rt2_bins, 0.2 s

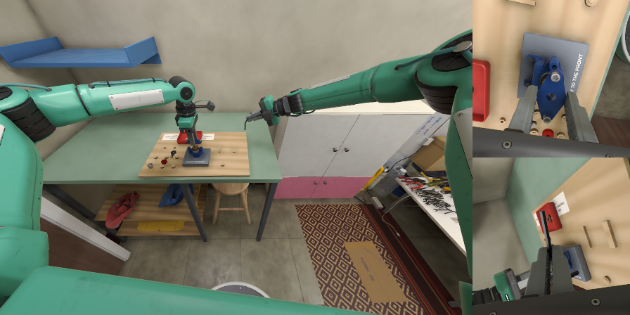R 761 19 177, 21 84 -50, -11 -48 -87, 4. L 643 247 127, 0 0 -100, -99 -12 0, 32. Camera 138 9 536, 71 8 -70, 11 -99 0

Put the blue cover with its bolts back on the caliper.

0 128 128 128 128 128 128 255 128 128 126 128 128 128 200
